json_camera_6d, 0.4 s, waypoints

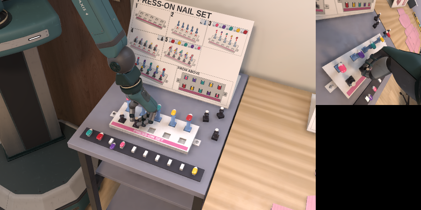R -66 47 1068, -36 66 65, 92 38 13, 8, tips 15 34 125, 24 57 125, 6 57 125. Base. Camera 828, 2 -70 -72
{"arm": {"position": [-0.066, 0.047, 1.068], "rotation": [0.163, -0.647, 0.745, 0.917, 0.378, 0.127], "gripper": 0.008, "thumb": [0.015, 0.034, 0.125], "index": [0.024, 0.057, 0.125], "middle": [0.006, 0.057, 0.125]}, "base": [0.000, 0.000, 0.000]}

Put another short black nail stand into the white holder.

{"arm": {"position": [-0.065, 0.047, 1.068], "rotation": [0.162, -0.647, 0.745, 0.917, 0.377, 0.128], "gripper": 0.006, "thumb": [0.015, 0.035, 0.125], "index": [0.024, 0.056, 0.125], "middle": [0.006, 0.056, 0.125]}, "base": [0.000, 0.000, 0.000]}
